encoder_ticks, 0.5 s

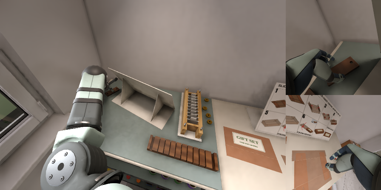R joints 122 19 0 62 15 -15 -3, 689 -418 214, 9 -5 -100, 89 -44 10, 6, tips 13 26 105, 13 52 106, 5 37 62, -8 34 55. L joints 106 47 -25 62 -5 4 51, 464 714 49, 43 -3 -90, -8 -100 0, 35, tips 13 -7 104, 13 -72 105, 5 -37 62, -8 -34 56. Torso joints 748. Base. Head 42 45. Camera 115 56 684, 52 48 -71, 68 -74 0
3442,2262,2047,2749,2218,1874,2011,6,13,26,105,13,52,106,5,37,62,-8,34,55,3255,2581,1766,2748,1986,2098,2623,35,13,-7,104,13,-72,105,5,-37,62,-8,-34,56,748,0,0,2048,2531,2559

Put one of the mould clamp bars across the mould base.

3442,2262,2047,2750,2218,1875,2011,6,12,25,104,13,53,105,5,37,62,-8,34,55,3250,2577,1775,2746,1990,2101,2629,35,13,-7,104,13,-73,105,5,-37,63,-8,-34,56,748,0,0,2048,2530,2559
